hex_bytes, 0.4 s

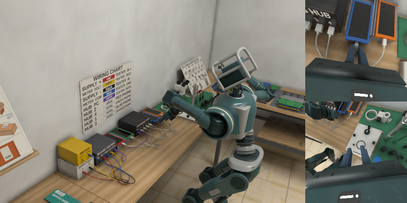R 491 828 2045, -67 74 -5, -7 1 100, 26. L 108 1044 1902, -57 74 35, 54 1 84, 12. Base. Camera 1087, 2 43 90, 100 -4 0

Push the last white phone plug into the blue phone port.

800800800800800800C3885F7FD857800800800FFF7FC801801
